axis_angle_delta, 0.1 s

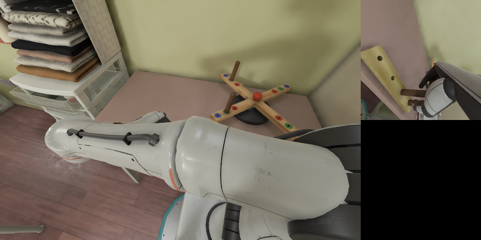R 250 282 100, 4 -64 -76, 100 1 5, 23, tips 22 35 177, 22 99 178, 9 62 105, -14 57 94, -31 55 85. Camera 13 177 558, 61 16 -78, 25 -97 0

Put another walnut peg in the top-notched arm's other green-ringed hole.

position: 0.0 0.0 0.0; gripper: 2.3; thumb: 0.0 0.0 0.0; index: 0.0 0.0 0.0; middle: 0.0 0.0 0.0; ring: 0.0 0.0 0.0; little: 0.0 0.0 0.0
